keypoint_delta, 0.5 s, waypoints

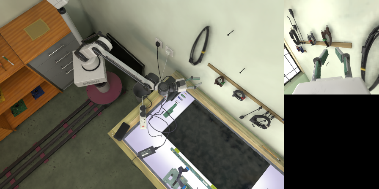R 316 1105 507, 98 1 20, -20 0 98, 27. Base. Camera 2347, -6 93 36, 100 6 0

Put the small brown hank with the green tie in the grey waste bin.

R624515525501497498501497498 B500500500
